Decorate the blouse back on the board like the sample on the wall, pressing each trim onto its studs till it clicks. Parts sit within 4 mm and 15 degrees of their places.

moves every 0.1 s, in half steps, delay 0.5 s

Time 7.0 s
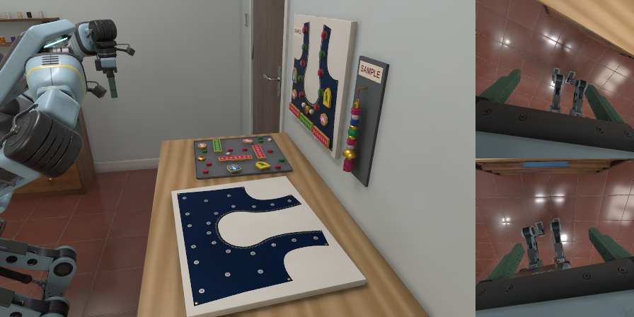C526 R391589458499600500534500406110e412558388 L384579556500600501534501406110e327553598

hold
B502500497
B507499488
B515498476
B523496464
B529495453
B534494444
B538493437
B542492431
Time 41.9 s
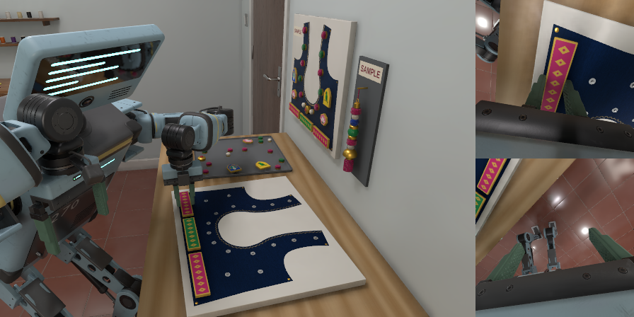C526 R426596374499600500463500407110e385568315 L457641465501600500597499523030e483600536

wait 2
L500494500499498502510
hold
L499494502501500503500
hold
L498492499
L498478499500500500500e502480496
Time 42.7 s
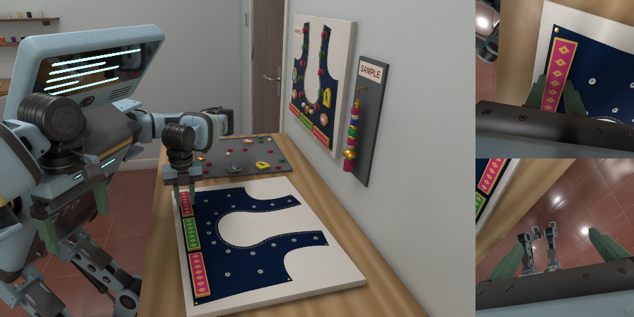C526 R426596374499600500463500407110e385568315 L457641465501600500597499523030e483600536

L507468514500506500519
L521464539500516500500
L534472564500526500500
L544484583500534500500
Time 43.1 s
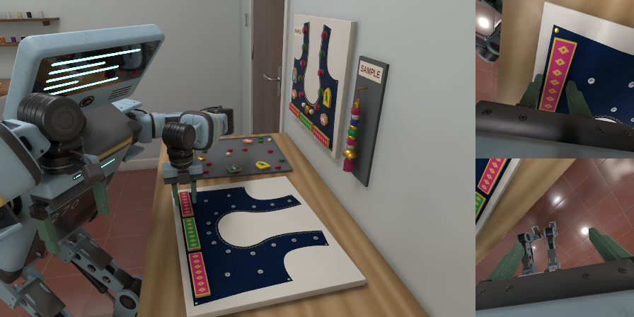C526 R426596374499600500463500407110e385568315 L457640465500600500597500524040e483600536

L548494593500536500500
L548498598500536500500
L544500598500538500500
L540500601500538500500
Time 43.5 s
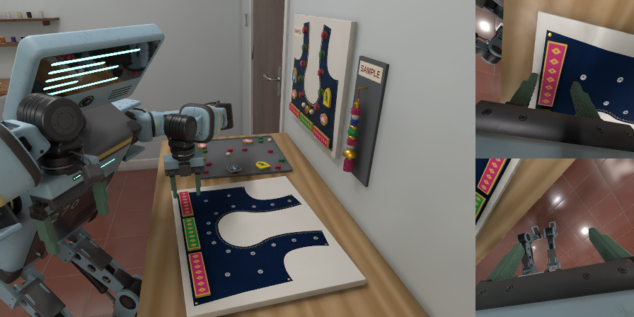C526 R426596374499600500463500407110e385568315 L459634468500600500598500518059e481596541

L536500601500536500500
L533500604500538500500
L526500604501538498500
L517500606501538498500
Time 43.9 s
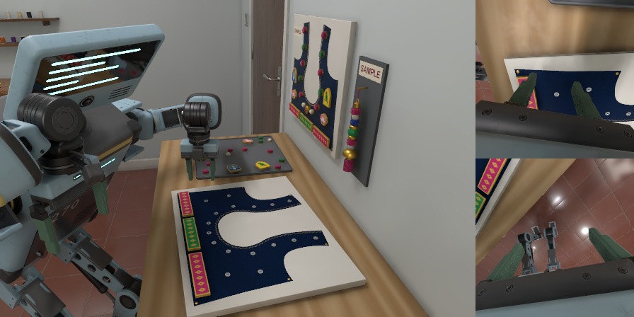C526 R426596374499600500463500407110e385568315 L471631491500600499599500488059e462596568

L506500606502538501500e411484537
L497500607502538501500e410488530
L489500606501538498500e406488524
L478500606501536498500e404488517
